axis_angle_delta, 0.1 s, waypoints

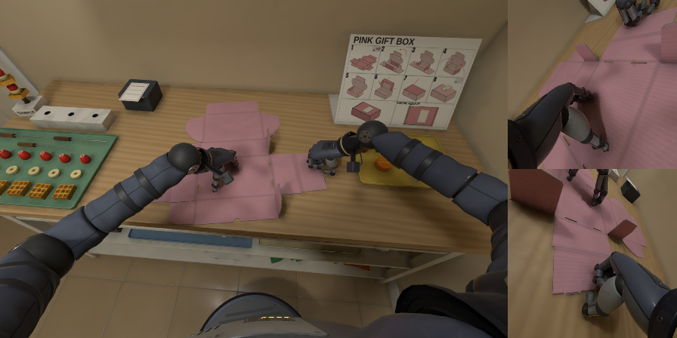R 519 -278 -6, -2 -4 -100, 56 83 -5, 5, tips 15 19 106, 20 35 72, 6 43 74, -10 40 66, -22 39 60. L 529 23 15, 2 -1 -100, -78 62 -2, 96, tips 14 10 124, 21 -100 126, 4 -105 124, -13 -102 122, -28 -101 104. Base. Head -8 54. Camera 117 -10 601, 58 -8 -81, -14 -99 0

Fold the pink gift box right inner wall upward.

right position: 0.2 0.7 -0.3; rotation: 0.40 0.87 0.29 0.5; gripper: 0.6; thumb: 0.1 0.0 0.0; index: 0.0 0.0 0.0; middle: 0.0 0.0 0.0; ring: 0.0 0.0 0.1; little: 0.0 0.0 0.0
left position: -0.2 0.4 -1.8; rotation: 0.54 0.84 0.06 3.0; gripper: 8.2; thumb: 0.1 -0.3 0.1; index: 0.0 0.1 0.0; middle: 0.0 0.4 0.2; little: 0.0 0.0 0.0
